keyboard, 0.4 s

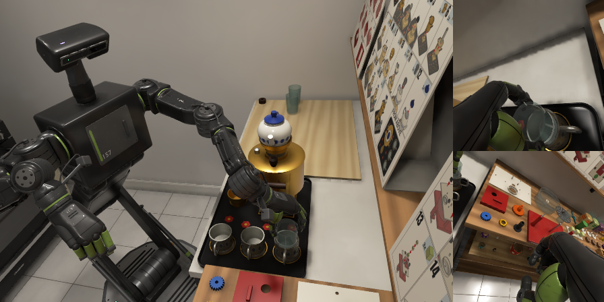R -354 571 487, 0 100 0, 83 0 -56, 8, tips 17 31 106, 18 64 108, 7 43 74, -10 41 66, -22 39 60. L 85 721 638, -1 100 -1, -96 -1 -27, 57, tips 15 -11 124, 24 -83 125, 7 -84 125, -10 -43 56, -22 -41 51. Base. Camera 827, -7 56 82, 99 12 0

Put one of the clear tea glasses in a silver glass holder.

L> f3 z7 thumb -1 21 2 index 0 -12 0 middle 0 -11 1
